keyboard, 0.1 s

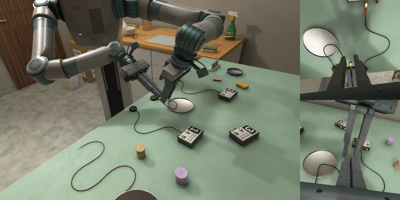R 12 386 638, 66 52 -54, -62 -4 -79, 3. L 38 392 618, -27 93 26, -63 3 -78, 20. Camera 486, -3 54 84, 100 6 0

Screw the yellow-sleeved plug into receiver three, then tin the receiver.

R> x3 L> d6 r2 s4 z6
